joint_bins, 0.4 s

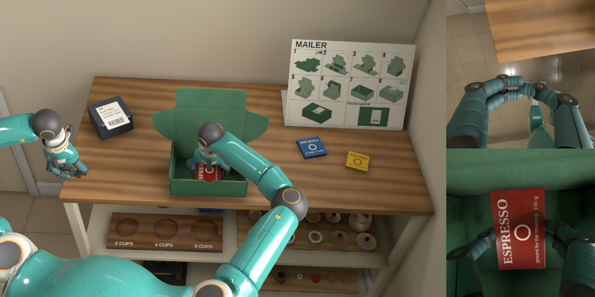R joints 118 52 -73 87 -98 82 -42, 634 -87 25, 25 7 -97, 23 -97 -1, 75, tips 0 -48 145, 12 44 146, -12 44 146. L joints 140 97 -80 129 -69 92 -25, 416 253 149, 14 -1 -99, 1 -100 1, 0, tips 0 6 129, 12 -3 130, -12 -3 130. Torso joints 299. Base. Camera -344 -314 1234, 66 12 -74, 23 -97 4

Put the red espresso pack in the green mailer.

128 128 128 128 128 128 128 166 128 118 128 128 137 128 128 136 128 128 128 128 128 128 128 128 0 128 128 128 128 128 128 128 128 128 128 128 128 128
